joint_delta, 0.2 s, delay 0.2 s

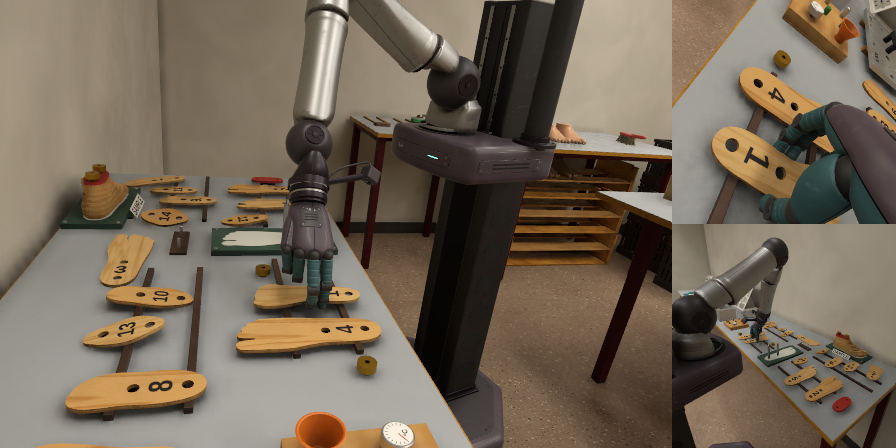R joints 5 60 34 99 20 7 -81, 503 269 22, -1 0 -100, 35 94 -1, 40, tips 15 18 124, 24 73 125, 6 73 125, -10 41 58, -22 40 52. Torso joints 696. Base. Camera 798 830 378, -46 -81 -35, -88 46 10

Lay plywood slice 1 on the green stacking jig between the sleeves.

R521335457561536617506485t502518496i499491498m500492498r500501499l500501499
